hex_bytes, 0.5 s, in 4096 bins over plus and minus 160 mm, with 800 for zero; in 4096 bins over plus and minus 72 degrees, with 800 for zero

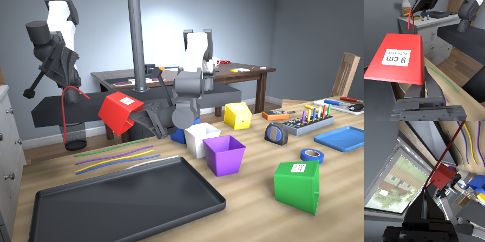R -331 128 682, 73 25 -63, 44 53 72, 2. L -158 222 686, -93 34 15, 13 -7 99, 1. Camera 364, -1 34 94, 100 3 0

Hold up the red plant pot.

7F98738B580680F80BFFF8027FD803800800800FFF
